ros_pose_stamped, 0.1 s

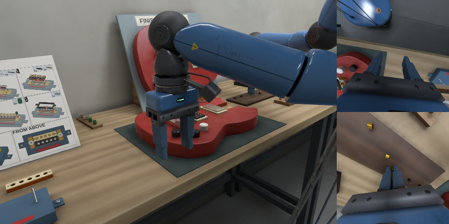R 502 -408 29, 0 1 -100, -55 84 1, 9. L 319 309 100, 0 0 -100, 17 99 0, 55. Base. Camera 13 624 340, 67 -66 -35, -71 -70 -5
right_pose: {position: {x: 0.5017, y: -0.4079, z: 0.0287}, orientation: {x: 0.285, y: -0.958, z: -0.004, w: 0.000}}
right_gripper: {position: 0.0085}
left_pose: {position: {x: 0.3186, y: 0.3093, z: 0.1005}, orientation: {x: -0.086, y: -0.996, z: -0.001, w: 0.001}}
left_gripper: {position: 0.0552}
base: {forward: 0.0000, left: 0.0000, turn_left: 0.000}

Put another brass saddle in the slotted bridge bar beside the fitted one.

right_pose: {position: {x: 0.5016, y: -0.4066, z: 0.0510}, orientation: {x: 0.275, y: -0.961, z: -0.003, w: 0.000}}
right_gripper: {position: 0.0057}
left_pose: {position: {x: 0.3185, y: 0.3094, z: 0.1005}, orientation: {x: -0.086, y: -0.996, z: -0.001, w: 0.001}}
base: {forward: -0.0001, left: 0.0000, turn_left: 0.000}
